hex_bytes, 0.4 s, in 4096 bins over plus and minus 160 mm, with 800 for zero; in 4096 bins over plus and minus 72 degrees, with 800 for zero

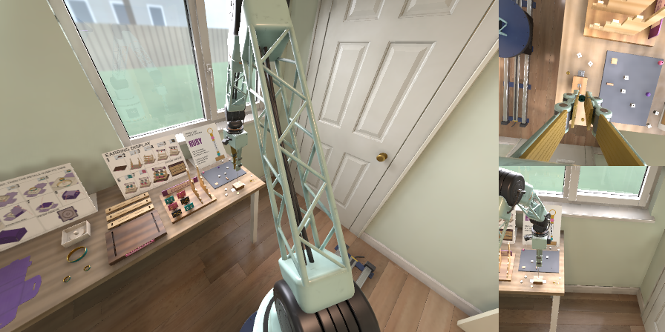R -76 617 815, -1 100 2, -63 -2 78, 13. Base. Camera 790, 0 60 80, 100 0 0

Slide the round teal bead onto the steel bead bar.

81D7BF854800800800FFF800800800
